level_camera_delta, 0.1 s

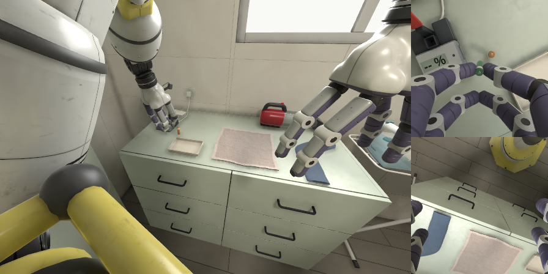R 302 226 263, 0 100 0, -99 0 -17, 202, tips 29 -117 235, 29 116 235, -29 116 235, -29 -116 235. L -216 418 718, 15 97 18, 74 1 -67, 7, tips 29 16 233, 29 -17 234, -29 -10 233, -29 9 233. Camera 1348, 0 57 82, 100 0 0

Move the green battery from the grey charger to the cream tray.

R499500500500500500500t500500500i500500500m500500500r500500500 L524502459486505512493t500480491i500532484m500533483r500469483
